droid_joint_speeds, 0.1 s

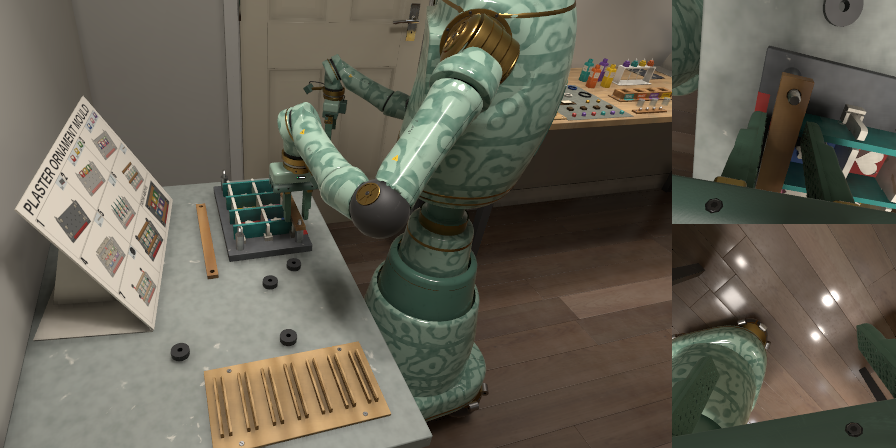R joints 7 5 22 103 134 135 109, 355 -384 -9, 0 0 -100, 0 -100 0, 110. L joints 35 48 -54 121 91 -118 34, 351 222 71, 0 0 -100, 90 43 0, 29. Torso joints 375. Base. Camera 201 1098 679, 6 -82 -58, -99 -13 8

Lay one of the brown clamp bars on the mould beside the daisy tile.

[-0.01, 0.00, 0.00, 0.01, 0.00, 0.00, 0.00, 0.00, 0.00, 0.00, 0.00, 0.01, 0.00, 0.00, 0.01, 0.71, 0.000, 0.000, 0.000, 0.00]
